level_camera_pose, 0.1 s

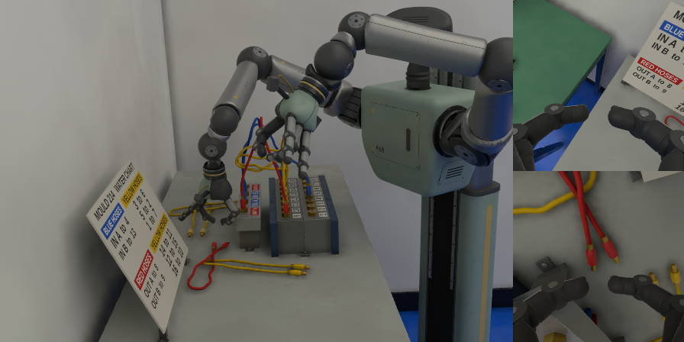R -141 643 1596, -1 99 12, -92 -6 40, 17, tips 0 -18 129, 23 103 129, 0 16 130, -23 103 129. L -3 324 1121, -62 71 -33, -48 -1 88, 17, tips 0 18 129, 23 -103 129, 0 -16 131, -23 -101 131. Base. Camera 726, -2 30 95, 100 5 0
R465661649499599512408494540017t500500500i500500500m500500500r500500500 L499581530438571467452499588017t500500500i500500500m500500500r500500500 B500500500

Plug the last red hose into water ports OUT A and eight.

R465663647499599514414492550017t500499500i500499500 L499581530438571466452499588018i500501501r500498498
